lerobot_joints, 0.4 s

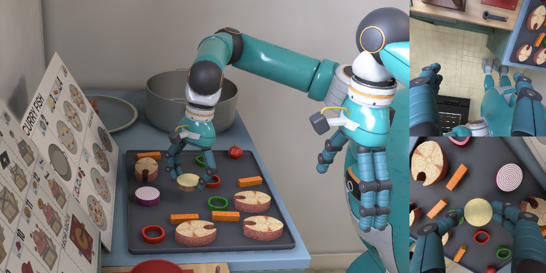R joints 118 63 -73 105 97 -88 120, 515 -123 67, 9 5 -100, 62 -78 2, 48, tips 0 -33 146, 12 32 146, -12 33 146. L joints 155 89 -86 113 -51 108 -28, 377 244 264, 0 0 -100, 0 -100 0, 126, tips 0 75 145, 12 -74 147, -12 -74 147. Torso joints 372. Base. Camera 776 783 651, -27 -85 -45, -96 26 8
{"right_j1.pos": 117.6, "right_j2.pos": 63.4, "right_j3.pos": -73.4, "right_j4.pos": 105.5, "right_j5.pos": 97.4, "right_j6.pos": -87.9, "right_j7.pos": 120.5, "right_grip.pos": 38, "right_thumb_x.pos": 0.0, "right_thumb_y.pos": -33.1, "right_thumb_z.pos": 145.6, "right_index_x.pos": 11.5, "right_index_y.pos": 31.7, "right_index_z.pos": 146.4, "right_middle_x.pos": -11.5, "right_middle_y.pos": 33.2, "right_middle_z.pos": 146.4, "left_j1.pos": 155.3, "left_j2.pos": 88.6, "left_j3.pos": -86.1, "left_j4.pos": 113.1, "left_j5.pos": -51.0, "left_j6.pos": 107.6, "left_j7.pos": -27.8, "left_grip.pos": 100, "left_thumb_x.pos": 0.0, "left_thumb_y.pos": 75.1, "left_thumb_z.pos": 145.4, "left_index_x.pos": 11.5, "left_index_y.pos": -74.1, "left_index_z.pos": 146.5, "left_middle_x.pos": -11.5, "left_middle_y.pos": -74.1, "left_middle_z.pos": 146.5, "t1.pos": 371.7, "forward.pos": 0.0, "left.pos": 0.0, "turn_left.pos": 0.0}

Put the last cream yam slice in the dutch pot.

{"right_j1.pos": 119.1, "right_j2.pos": 79.1, "right_j3.pos": -71.0, "right_j4.pos": 108.1, "right_j5.pos": 104.2, "right_j6.pos": -92.2, "right_j7.pos": 109.0, "right_grip.pos": 26, "right_thumb_x.pos": 0.0, "right_thumb_y.pos": -28.1, "right_thumb_z.pos": 144.6, "right_index_x.pos": 11.5, "right_index_y.pos": 29.2, "right_index_z.pos": 146.3, "right_middle_x.pos": -11.5, "right_middle_y.pos": 29.0, "right_middle_z.pos": 146.1, "left_j1.pos": 155.6, "left_j2.pos": 88.6, "left_j3.pos": -86.0, "left_j4.pos": 113.0, "left_j5.pos": -50.9, "left_j6.pos": 107.8, "left_j7.pos": -27.7, "left_grip.pos": 100, "left_thumb_x.pos": 0.0, "left_thumb_y.pos": 75.1, "left_thumb_z.pos": 145.4, "left_index_x.pos": 11.5, "left_index_y.pos": -74.1, "left_index_z.pos": 146.5, "left_middle_x.pos": -11.5, "left_middle_y.pos": -74.1, "left_middle_z.pos": 146.5, "t1.pos": 370.5, "forward.pos": -0.1, "left.pos": -0.2, "turn_left.pos": 0.0}
